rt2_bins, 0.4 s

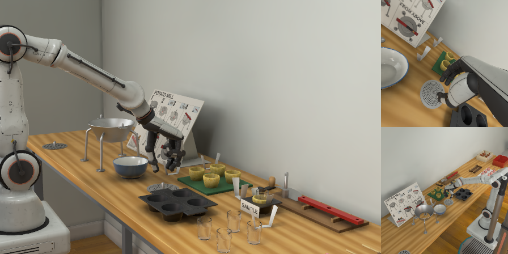R 557 39 85, 0 0 -100, 100 7 0, 35, tips 22 38 176, 34 94 178, 9 94 178, -14 57 94, -31 55 85. Base. Camera -200 -1496 576, 48 85 -20, 87 -49 2

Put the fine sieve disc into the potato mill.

0 126 128 115 128 128 128 202 128 132 128 128 125 128 128 125 128 128 128 128 128 128 128 128 128 128
